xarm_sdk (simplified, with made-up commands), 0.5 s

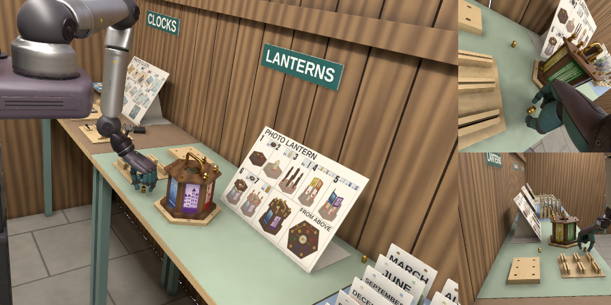R 362 139 20, 4 -3 -100, 82 -57 5, 17, tips 15 24 124, 15 70 126, 6 43 74, -10 40 66, -22 39 60. Base. Camera -32 -948 646, 51 78 -37, 86 -48 16
arm.set_servo_cartesian([362.0, 139.1, 19.7, 177.1, 0.1, 54.9])
arm.set_gripper_position(152)
arm.move_thumb(15.1, 24.4, 124.1)
arm.move_index(15.5, 69.7, 125.6)
arm.move_middle(6.1, 43.4, 74.0)
arm.move_ring(-9.8, 40.5, 66.1)
arm.move_little(-21.7, 39.0, 59.9)
base.move(0.0, 0.0, 0.0)

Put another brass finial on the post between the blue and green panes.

arm.set_servo_cartesian([361.8, 138.4, 18.1, 177.1, 0.1, 54.9])
arm.set_gripper_position(51)
arm.move_thumb(15.2, 31.1, 124.1)
arm.move_index(15.6, 59.5, 125.7)
arm.move_middle(6.5, 43.5, 73.8)
arm.move_ring(-9.8, 40.2, 65.5)
arm.move_little(-21.5, 39.0, 60.0)
base.move(0.0, -0.1, 0.0)
